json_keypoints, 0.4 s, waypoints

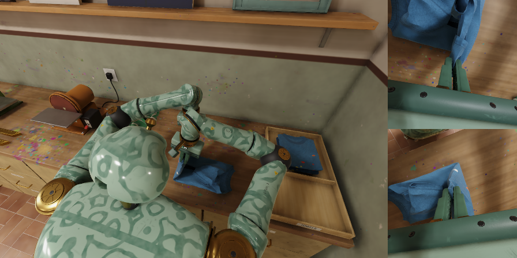R 395 -21 157, 0 19 -98, 7 98 19, 7. L 519 -16 162, -7 -5 -100, 0 100 -5, 5. Base. Camera -14 -197 738, 69 23 -68, 30 -95 -1
{"right": {"points": [395.1, -43.0, 274.5, 393.6, -33.8, 154.1, 395.6, -7.4, 159.1]}, "left": {"points": [528.1, -10.4, 281.1, 519.3, -3.9, 161.0, 519.4, -28.6, 162.2]}, "base": [0.0, 0.0, 0.000]}

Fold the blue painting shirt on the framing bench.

{"right": {"points": [395.4, -96.8, 259.4, 393.1, -81.8, 139.5, 395.4, -54.8, 146.1]}, "left": {"points": [525.7, -54.6, 266.5, 518.2, -51.5, 146.2, 518.2, -73.7, 147.7]}, "base": [0.0, 0.1, 0.000]}
